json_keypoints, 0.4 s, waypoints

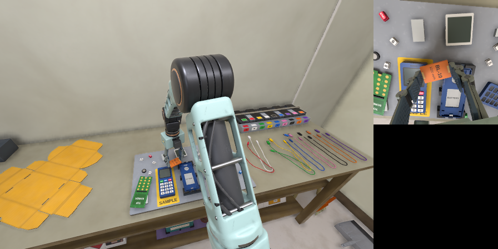R 520 45 74, 0 0 -100, 30 -95 0, 62. Base. Camera 6 113 659, 79 -21 -57, -25 -97 0
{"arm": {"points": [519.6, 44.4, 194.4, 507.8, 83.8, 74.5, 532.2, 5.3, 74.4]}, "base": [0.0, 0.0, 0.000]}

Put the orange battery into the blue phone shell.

{"arm": {"points": [460.6, 11.1, 192.8, 426.1, 30.0, 72.8, 495.5, -6.9, 72.8]}}
